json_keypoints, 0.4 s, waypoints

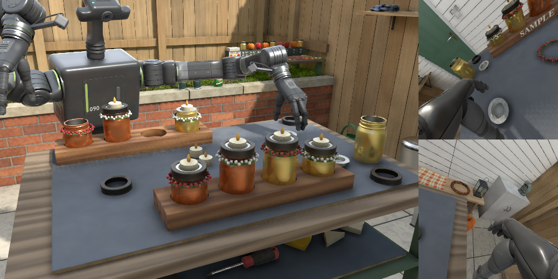R 480 -335 1078, 1 -1 -100, 69 -73 1, 93, tips 15 -7 124, 21 101 126, 4 101 125, -12 101 122, -27 97 106. L 624 414 923, 2 0 -100, -99 11 -2, 96, tips 15 11 123, 24 -105 124, 6 -105 125, -10 -41 66, -22 -39 59. Base. Camera 1361 -455 1290, -75 56 -36, 60 80 0
{"right": {"points": [478.0, -334.8, 1197.7, 441.0, -294.4, 1076.9, 518.5, -376.6, 1078.5], "thumb": [14.8, -7.1, 124.5], "index": [21.4, 100.8, 125.5], "middle": [3.7, 100.9, 125.5], "ring": [-12.2, 101.4, 121.9], "little": [-26.9, 97.5, 105.8]}, "left": {"points": [621.9, 413.7, 1043.5, 566.4, 419.9, 922.4, 681.7, 407.6, 924.5], "thumb": [15.1, 11.4, 123.2], "index": [24.0, -104.9, 124.4], "middle": [6.5, -105.1, 125.1], "ring": [-10.2, -40.5, 65.9], "little": [-21.8, -39.3, 59.2]}, "base": [0.0, 0.0, 0.000]}

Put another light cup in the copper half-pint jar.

{"right": {"points": [478.6, -334.9, 1197.3, 441.5, -294.5, 1076.5, 518.9, -376.7, 1078.1], "index": [21.3, 101.6, 125.4], "middle": [3.7, 101.1, 125.5], "ring": [-12.2, 101.6, 121.8], "little": [-27.6, 100.6, 104.0]}, "left": {"points": [621.1, 411.7, 1043.0, 565.6, 418.1, 922.0, 680.9, 405.2, 924.0], "thumb": [14.2, 10.9, 123.1], "index": [23.9, -104.9, 124.0], "middle": [6.4, -105.4, 125.1], "ring": [-10.3, -40.6, 65.9], "little": [-21.6, -40.3, 58.0]}, "base": [-0.1, -0.4, 0.000]}
